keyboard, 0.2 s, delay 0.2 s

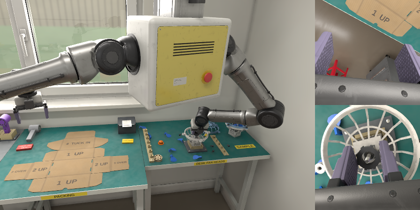R 255 666 1104, -4 87 50, 100 0 8, 35. L -523 441 813, 0 100 0, 87 0 49, 94. Base. Camera 1540, 1 41 91, 100 -3 0

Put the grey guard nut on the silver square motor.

R> f5 x8
